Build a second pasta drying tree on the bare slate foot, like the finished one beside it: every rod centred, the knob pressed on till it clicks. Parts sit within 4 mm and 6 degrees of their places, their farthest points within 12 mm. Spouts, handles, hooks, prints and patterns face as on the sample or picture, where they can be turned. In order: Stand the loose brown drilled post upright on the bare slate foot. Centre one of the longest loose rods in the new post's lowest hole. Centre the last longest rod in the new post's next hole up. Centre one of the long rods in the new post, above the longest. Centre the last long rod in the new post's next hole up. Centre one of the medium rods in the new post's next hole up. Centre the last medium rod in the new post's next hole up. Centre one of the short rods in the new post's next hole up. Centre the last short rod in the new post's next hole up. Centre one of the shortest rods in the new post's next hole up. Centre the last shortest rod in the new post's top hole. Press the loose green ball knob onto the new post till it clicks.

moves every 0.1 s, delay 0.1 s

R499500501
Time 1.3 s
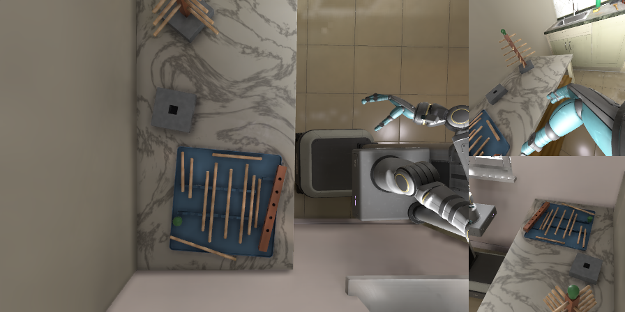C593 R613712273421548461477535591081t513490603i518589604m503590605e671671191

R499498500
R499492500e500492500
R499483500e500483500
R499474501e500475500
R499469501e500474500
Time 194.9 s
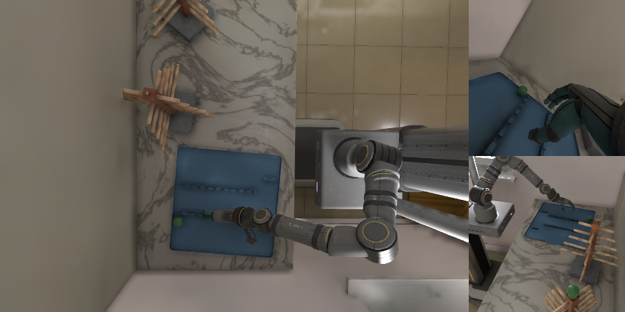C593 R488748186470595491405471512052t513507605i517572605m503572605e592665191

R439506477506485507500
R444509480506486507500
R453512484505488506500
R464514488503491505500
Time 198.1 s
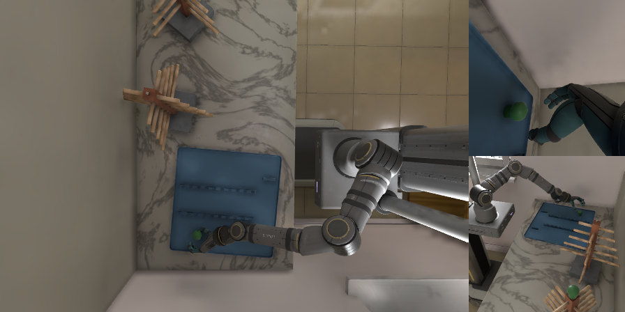C593 R472757163441579516446476420052t513507605i517572605m503572605e578682189

R499510500
R497520498
R496529496
R495532494
R496529495
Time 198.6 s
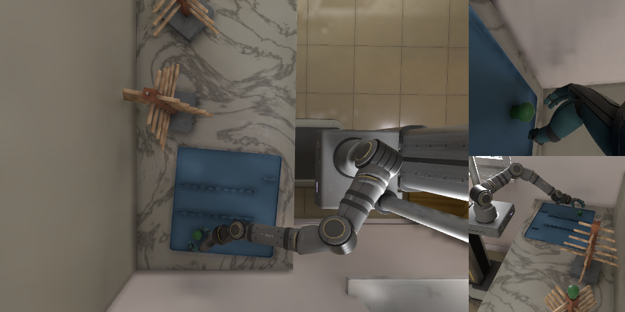C593 R472763162441579516445476420052t513507605i517572605m503572605e577687187

R497524496e499527495
R498514498e500519496
Re501511497
hold
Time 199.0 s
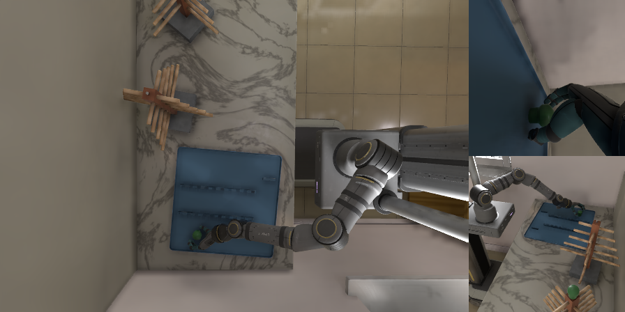C593 R470772161441579516445476420052t513507605i517572605m503572605e575696186

hold
hold
Ri501493501m500493501
Ri502495501m499495502
Rt501503500i502489499m500490498
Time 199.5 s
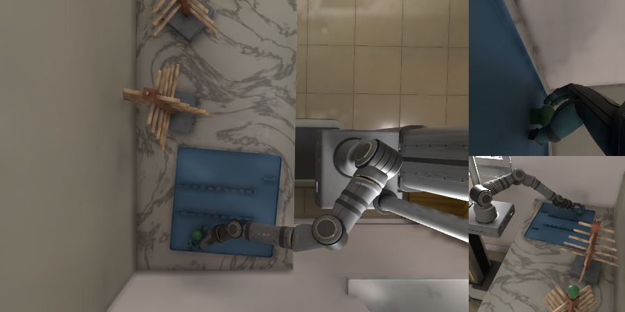C593 R470772160441579516446476420051t512507604i518570605m503571605e576697186

Rt502514500i501489499m500490498
Rt502513500i500490498m500490497
Ri499490498m500490497
Ri499490497m501490496
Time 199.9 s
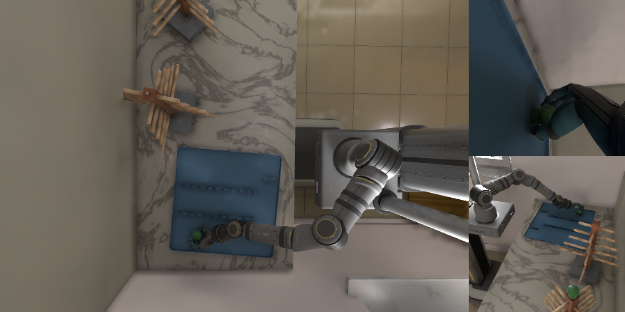C593 R470772160441579516446476420029t514517605i519558604m503559604e576697186

Rt501504500i499490497m501491496
R500500501i499490496m501491495
Ri499491496m500491495
Ri499491496m500491495
